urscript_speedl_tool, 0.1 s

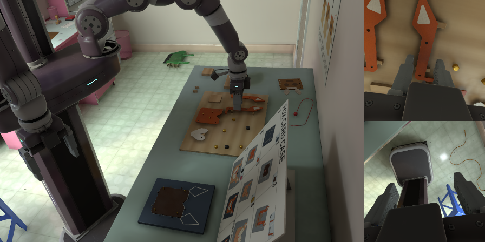R -382 525 589, 0 100 0, -66 0 -76, 94. L 147 703 1050, 1 100 -1, -28 0 -96, 36. Base. Camera 746, -6 59 81, 99 11 0

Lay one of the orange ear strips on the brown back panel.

speedl(in_tool([0.000, 0.000, 0.000, 0.00, 0.00, 0.00]), a=5) # right
rq_move(0) # right
speedl(in_tool([-0.001, -0.001, 0.046, 0.00, 0.00, 0.00]), a=5) # left
rq_move(159) # left
set_base([0.000, 0.000, 0.00])
